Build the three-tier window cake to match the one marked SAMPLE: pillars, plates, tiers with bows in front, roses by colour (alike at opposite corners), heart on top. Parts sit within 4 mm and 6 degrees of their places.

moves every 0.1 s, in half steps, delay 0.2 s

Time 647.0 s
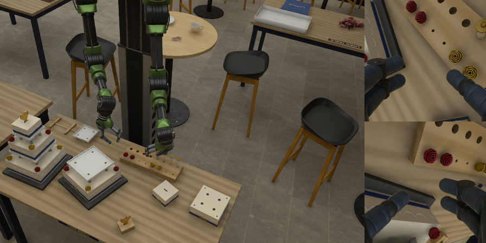C541 R427853604542588477591458504031t500474646i512523646m488523646e389783698 L486846579447581524585549522045t500532646i512469647m488471647e485782647

Rt500505500i500495500m500495500 L548464562464568532500t500494500i500506500m500506500
Rt500505500i500495500m500495500 L543468555467560528500t500494500i500506500m500506500
Rt500505500i500495500m500495500 L533474544474546521500t500494500i500506500m500506500
Rt500505500i500495500m500495500 L524482533481532515500t500494500i500506500m500506500
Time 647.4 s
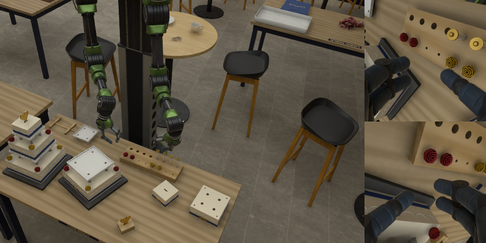C541 R427853604542588477591458504020t500480646i512517646m488518646e389783698 L494841589443577529575563480030t500524646i512476647m488479647e486786658

Rt500505500i500495500m500495500 L514488520489520509500t500494500i500506500m500506500
Rt500505500i500495500m500495500 Lt500494500i500506500m500506500
Rt500505500i500495500m500495500 Lt500494500i500506500m500506500
Rt500505500i500495500m500495500 Lt500494500i500506500m500506500
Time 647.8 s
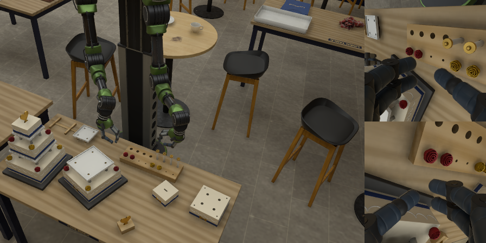C541 R427853604542588477591458504008t500486646i512511647m488512647e389783698 L497839593442575531567566464016t500517646i512483647m488485647e486787662

Rt500505500i500495500m500495500 Lt500494500i500506500m500506500
Rt500505500i500496500m500495500 Lt500494499i500506499m500506499
Rt500503499i500498499m500498499 Lt500494499i500506499m500505499
Rt500506497i500495498m500495498 Lt500495500i500506500 B501504500
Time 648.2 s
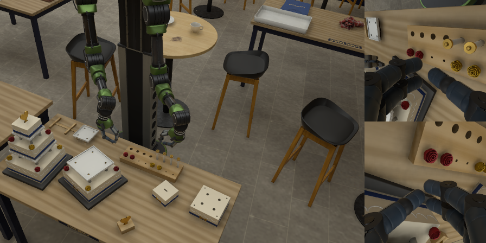C541 R427853604542588477591458504000t500492646i512506647m488506647e389783698 L497838593442575531566566464002t500510646i512490647m488492647e486787662

Rt500509496i500493497m500493497 Lt500498499i500502499 B503510500
Lt500495497i500504498m500505498 B506517500
Rt500501500i500499500m500499500 Lt500492496i500506497m500508497 B508524500
Ri500499500 B510531500
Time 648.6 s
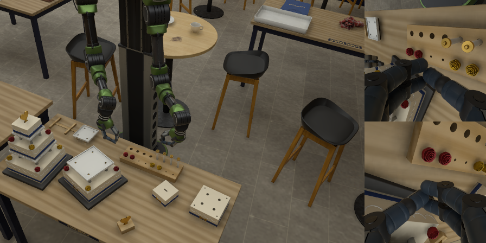C541 R429853602542588477591458504000t500496644i512503646m488503646e392783695 L500838591442576531566566464000t500506645i512495646m488495646e489786659

Lt500498500i500501500m500502500 B512538500
Lt500499500 B514544501
B516549501
Rt500502499 B517553500
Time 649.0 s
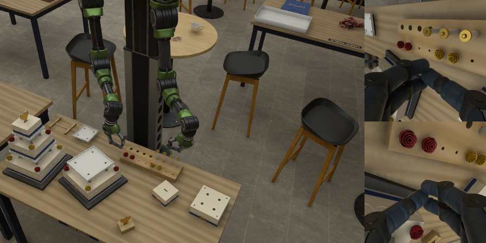C541 R442853591542588477591458504000t500495645i512504646m488504646e404783684 L512838580442575531566566464000t500505645i512495646m488496646e501786649

B518556500
B519560501
B520562501
B521564500
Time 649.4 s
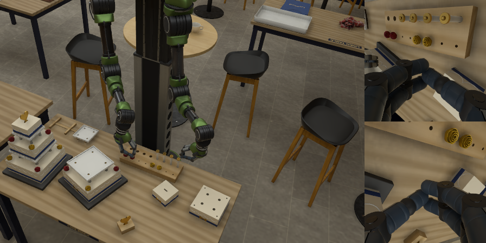C541 R460853574542588477591458504000t500495645i512504646m488504646e423783667 L531838563442575531566566464000t500505645i512495646m488496647e520786632

B521564500
B521564500
B520563501
B519562501
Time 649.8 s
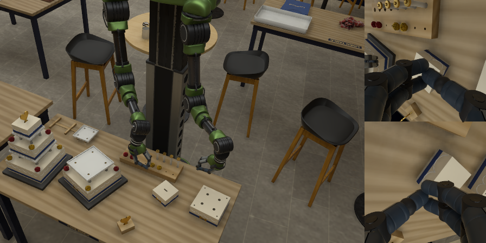C541 R482854555542588478591458504000t500495645i512504646m488504646e444783648 L552839544442575531566566464000t500505645i512495646m488496647e541786613

B519559500
B518555500
B516551501
B515546501
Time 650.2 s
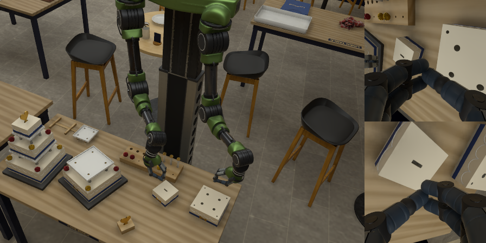C541 R501853537542588478591458505000t500495645i512504646m488504646e463783631 L572839526442575531566566464000t500505645i512495646m488496647e560787595

B513541500
B511535500
B509528500
B507521500
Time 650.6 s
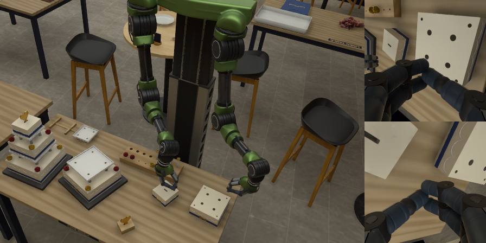C541 R515854525542588478591458505000t500495645i512504646m488504646e477783618 L586839514442575531566566464000t500505645i512495646m488496647e574787583

B505514500
B502507500
hold
hold
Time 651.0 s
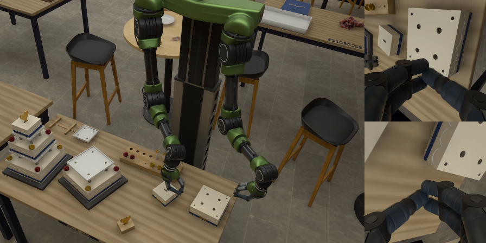C541 R520854520542588478591458505000t500495645i512504646m488504646e482783614 L591839509442575531566566464000t500505645i512495646m488496647e579787579

hold
hold
hold
R507502506501504497500 L498510501
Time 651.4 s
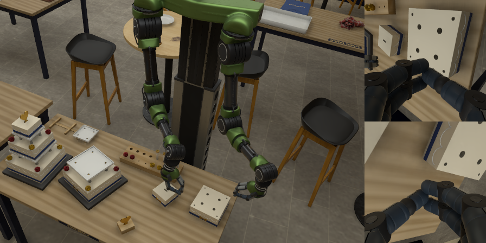C541 R520853521542588478591458505000t500495645i512504646m488504646e482783614 L591838509442575531566566464000t500505645i512495646m488496647e579787578

R512504512502508495500 L495520504
R521510523504516489500 L490540507
R534516531506522484500 L487560506
R547522540510530478500 L485584505
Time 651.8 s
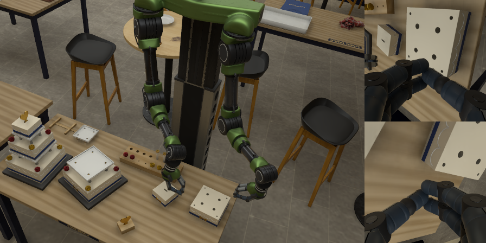C541 R522854521543587477590456501000t500495645i512504646m488504646e482783614 L590841509442575531566566464000t500505645i512495646m488496647e579787579

R558526546510534474500 L484600503
R561530549514536472500 L486600504
R562530551515536469500 L488592503
R556530547513534470500 L491570504
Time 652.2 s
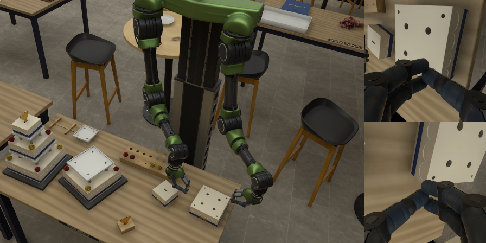C541 R530858528550583473582445483000t500495645i512504646m488504646e483784617 L588856510442575532566566465000t500505645i512495646m488496647e579786578

R547530542512530473500 L495550504
R533532529508520479500 L497528503
R519530518
R509522509501504493500
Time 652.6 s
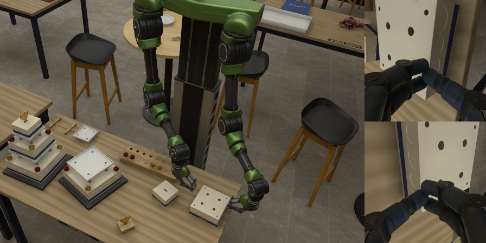C541 R539863534557577470569436467000t500495645i512504646m488504646e483785620 L587865510442575531566566464000t500505645i512495646m488496647e580786576

R502512505
hold
hold
hold
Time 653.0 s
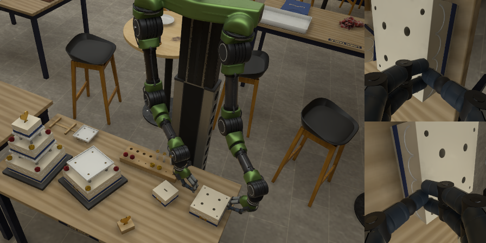C541 R540866535558575469566434465000t500495645i512504646m488504646e483785620 L587866510442575531566566464000t500505645i512495646m488496647e579786576

R498508505 L500508504
R498518505501502502500 L501518508
R498538505 L501538508
R500550504 L501550506
R499556503 L500558504
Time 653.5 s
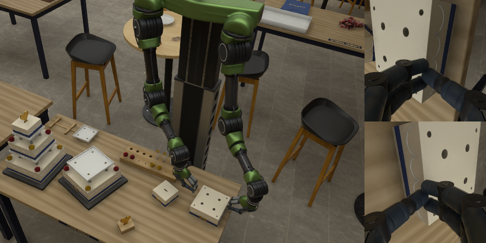C541 R540868535558575469567434465000t500495645i512504646m488504646e483785619 L587868510442575531566566464000t500505645i512495646m488496647e580786576

R501554502 L499554503
R499544503 L498544501
R499534503 L499534503
hold
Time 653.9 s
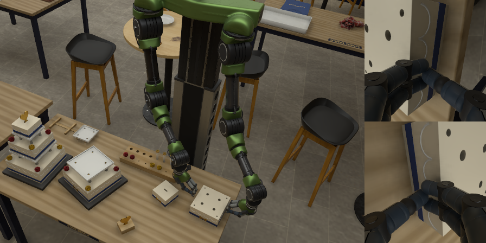C541 R540877535558576469567435464000t500495645i512504646m488504646e485783615 L587877511442575531566566464000t500505645i512495646m488496647e581785572

L499508503
R499502503
hold
hold
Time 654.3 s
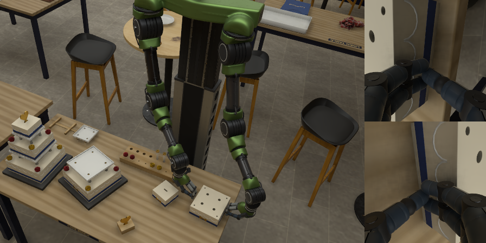C541 R540880536557576469567435464000t500495645i512504646m488504646e486783613 L587880511442575531566566464000t500505645i512495646m488496647e582784570

hold
R504498498 L495498504
R507498497 L491498509
R511498495 L487498510
R512500497 L487498510
R512498497 L488498508
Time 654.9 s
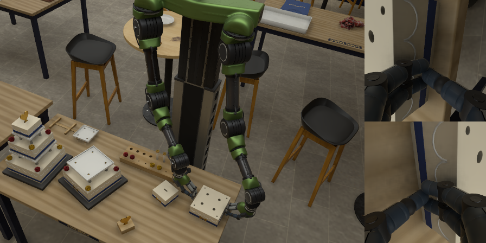C541 R541880535557576469567435464000t500495645i512504646m488504646e487782612 L587880511442575531566566464000t500505645i512495646m488496647e581784571

R510498498 L488498508
R512498497 L488500508
R511496495 L486498508
R511488495 L488492508
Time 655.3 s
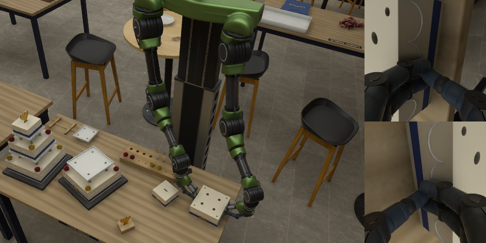C541 R542880534557576469567435464000t500494645i512502646m488503646e488782611 L585880512442575531566566464000t500506645i512498645m488498646e581785572

R509478496 L486482508
R499462498 L480466509
R486448502 L468454512500502500500
R464436507499502498500 L446442517
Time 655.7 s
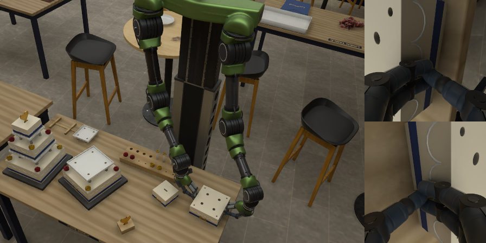C541 R542879534557576469567435464000t500493645i512500645m488500645e487782613 L585879512442575531566566464000t500507645i512500645m488499646e580785574

R445430509 L426436520500504500500
R426428511499504498500 L407434522i500496501
R414430514498504501500t500503499 L394436523500504500500
R407434518498504501500 L386440525m500498500
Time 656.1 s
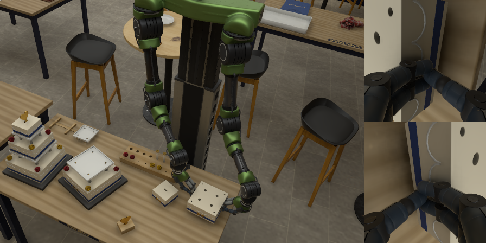C541 R535870536557576469566435463000t500493645i512500645m488500645e480786622 L578870513443576532566565463000t500507645i512500644m488500646e576787581

R402438520498504501500m500503501 L382444526503504501500t500497499
R400442521 L380448530503504501500
R396446522500504500500 L378450531501506502500
R396450522500504500500m500504501 L376452531
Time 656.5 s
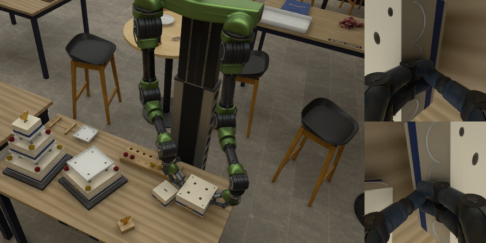C541 R520861539557576467565435462000t500493645i512500645m488500645e474788633 L562860515444576533566565462000t500507645i512500644m488500645e572788588

R394452523498506501500i500503501 L375454530501506502500
R394454523 L375458530
R395456525498504501500 L374460532501506502500i500495501
R393458526500504500500i500504501 L374462532
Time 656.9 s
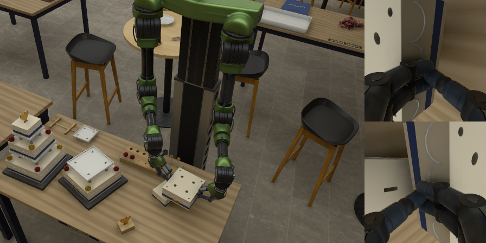C541 R502854543556575466564434460000t500492645i512499645m488500645e471789642 L544853519444576534564565460000t500507645i512500644m488500645e571789592

R393460526500504500500 L374462532500506500500
R392460524501506502500t500503498 L374462532i500495502m500497501
R393462526 L373462530500506500500
R393464526499506503500m500505501 L372464531
